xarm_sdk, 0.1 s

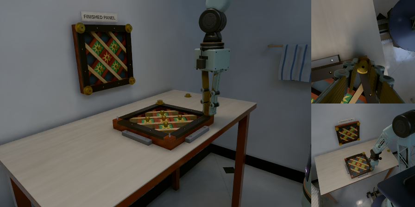R 499 84 69, 0 0 -100, -93 36 0, 25. Base. Camera 92 876 359, 64 -71 -29, -75 -66 -3
arm.set_servo_cartesian([499.3, 84.3, 69.0, 180.0, -0.1, -111.4])
arm.set_gripper_position(120)
base.move(0.0, 0.0, 0.0)

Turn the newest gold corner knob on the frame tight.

arm.set_servo_cartesian([499.1, 84.3, 69.2, 180.0, -0.1, -132.4])
arm.set_gripper_position(1)
base.move(-0.1, 0.0, 0.0)
